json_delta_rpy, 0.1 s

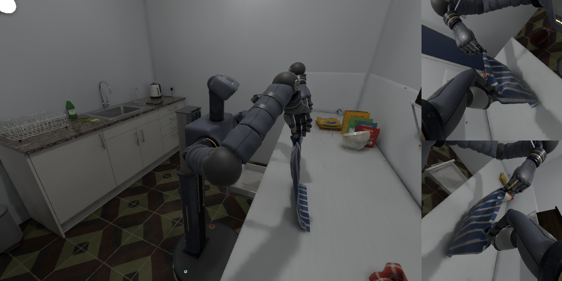R 410 -97 1257, 31 0 -95, 4 100 1, 0, tips 13 40 124, 20 45 124, 5 51 126, -12 47 122, -28 49 109. L 410 143 1267, 31 0 -95, -4 100 -1, 0, tips 15 -42 124, 22 -53 126, 3 -46 125, -12 -47 122, -28 -49 109. Base. Camera 417 -806 1525, -41 82 -41, 90 44 -1

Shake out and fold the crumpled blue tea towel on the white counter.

{"right": {"position": {"x": -0.3, "y": -0.1, "z": 8.6}}, "left": {"position": {"x": -0.4, "y": 0.2, "z": 9.1}}}
